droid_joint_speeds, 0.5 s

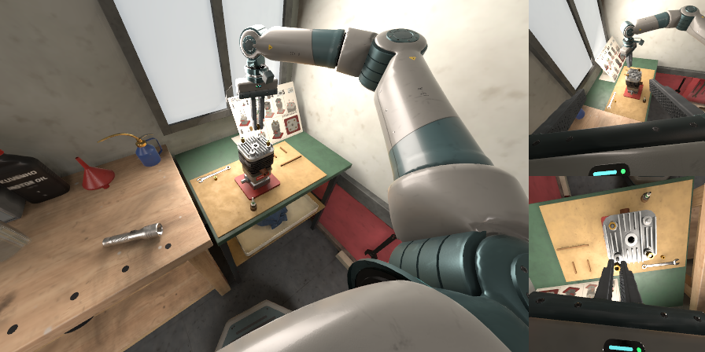R joints 107 37 -102 82 -76 90 -128, 687 -260 280, -1 0 -100, 13 99 0, 12. L joints 100 53 -32 113 -69 89 18, 488 203 650, 47 -71 -53, -84 -55 -1, 128. Torso joints 718. Base. Head -24 47. Camera 129 -32 643, 62 -28 -73, -41 -91 0

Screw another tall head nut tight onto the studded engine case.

[-0.01, 0.02, -0.01, 0.07, -0.03, -0.03, 0.05, 0.95, 0.00, 0.00, 0.00, 0.00, 0.00, 0.00, 0.00, 0.00, 0.000, 0.000, 0.000, 0.000, 0.00, 0.00]
